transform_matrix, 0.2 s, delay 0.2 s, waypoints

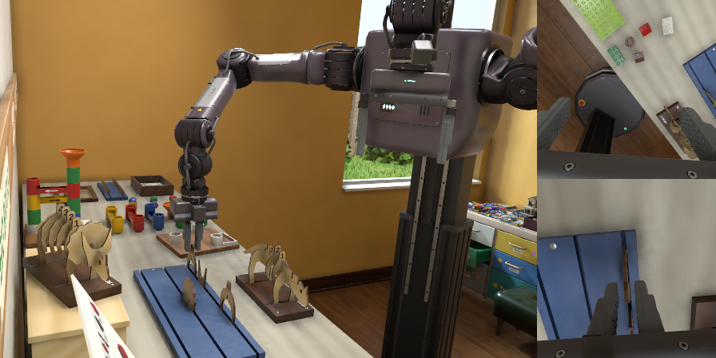R 407 -394 82, 0 1 -100, -95 32 0, 16. L 442 158 413, 0 0 -100, 50 -87 -1, 110. Camera 1110 506 512, -71 -67 -21, -69 72 7
right matrix: -0.325 -0.946 0.002 0.407 -0.946 0.325 0.006 -0.394 -0.006 0.000 -1.000 0.082; gripper: 0.016
left matrix: 0.868 0.497 -0.005 0.442 0.497 -0.868 0.003 0.158 -0.003 -0.005 -1.000 0.413; gripper: 0.110

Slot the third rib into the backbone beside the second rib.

right matrix: -0.324 -0.946 0.003 0.407 -0.946 0.324 0.005 -0.395 -0.006 -0.001 -1.000 0.082; gripper: 0.001
